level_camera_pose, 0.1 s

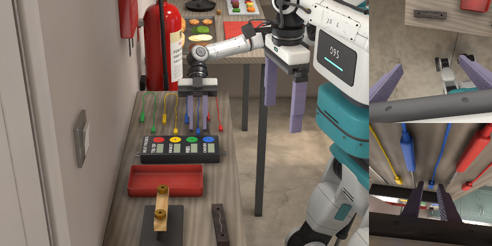R 28 846 1622, -1 64 -76, 100 0 -1, 31. L 207 563 1143, 0 100 0, -26 0 97, 128. Base. Camera 865, -1 46 89, 100 2 0
R507711656499564424600500499031 L552641536500600500474500597128 B500500500

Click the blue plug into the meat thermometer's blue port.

R507712656499564424600500499000
